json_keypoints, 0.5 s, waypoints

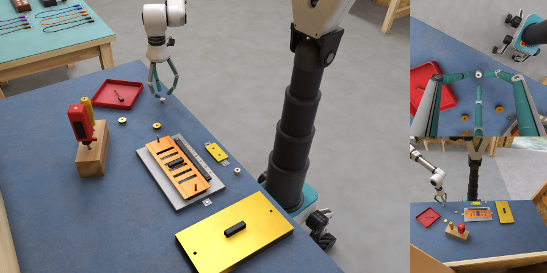R 344 -380 49, 0 0 -100, 16 99 0, 32, tips 0 -23 199, 19 11 199, -19 11 199. Base. Camera 885 591 808, -45 -59 -67, -79 61 0
{"arm": {"points": [344.2, -380.6, 168.9, 340.2, -405.9, 48.9, 348.4, -355.0, 48.9], "thumb": [0.0, -22.6, 199.5], "index": [19.1, 10.6, 199.0], "middle": [-19.1, 11.1, 199.1]}, "base": [0.0, 0.0, 0.000]}

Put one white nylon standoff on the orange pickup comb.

{"arm": {"points": [344.1, -380.9, 164.7, 340.2, -406.1, 44.8, 348.4, -356.0, 44.7], "thumb": [0.0, -21.5, 199.5], "index": [18.3, 9.9, 199.0], "middle": [-19.3, 11.4, 199.1]}, "base": [0.1, -0.2, 0.000]}
